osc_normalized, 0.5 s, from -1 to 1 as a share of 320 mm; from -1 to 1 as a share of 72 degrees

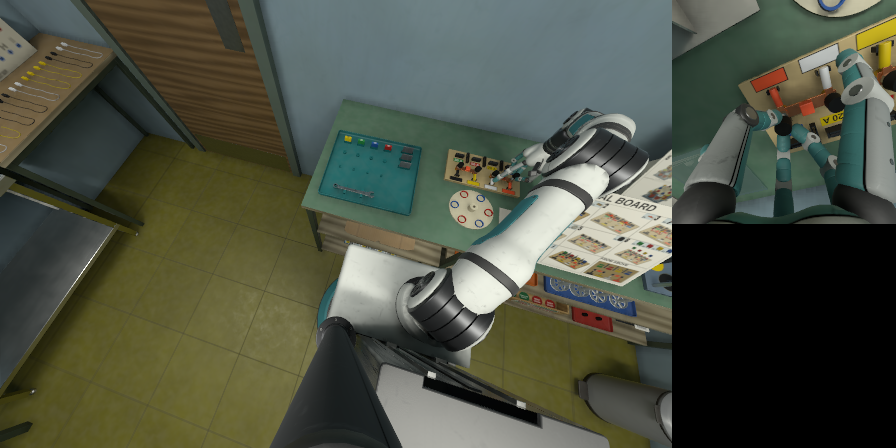R 678 -342 66, 0 0 -100, 97 23 -1, 17, tips 0 -18 146, 89 -29 145, 10 13 146, -10 13 147, -99 -32 141. Base. Camera -3 200 818, 35 10 -93, 28 -96 0

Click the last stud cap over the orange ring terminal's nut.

[0.000, 0.000, -0.021, 0.001, -0.002, 0.003, 0.97, 0.000, 0.000, 0.000, 0.000, 0.000, 0.000, 0.000, 0.000, 0.000, 0.000, 0.000, 0.000, 0.000, 0.000, 0.000, 0.000, 0.000, 0.000]
